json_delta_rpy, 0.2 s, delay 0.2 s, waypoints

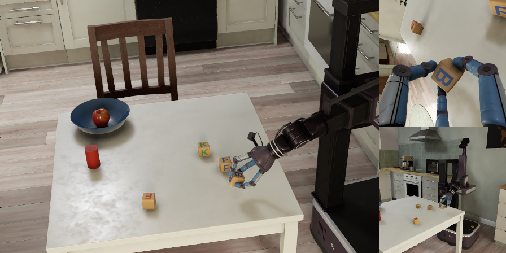R 188 -753 78, -17 -79 -59, 12 58 -81, 36, tips 0 -19 145, 26 13 146, -26 13 146. Camera 1657 -1276 1280, -82 21 -54, 28 96 -5

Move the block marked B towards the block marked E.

{"arm": {"position": {"x": 36.3, "y": -38.6, "z": -29.5}, "rotation": {"roll": 9.1, "pitch": -2.1, "yaw": 3.4}, "grip": 0.15, "thumb": {"thumb_x": 0.0, "thumb_y": 2.2, "thumb_z": -0.7}, "index": {"index_x": -11.9, "index_y": -3.0, "index_z": -4.0}, "middle": {"middle_x": 11.0, "middle_y": -3.8, "middle_z": -3.8}}}
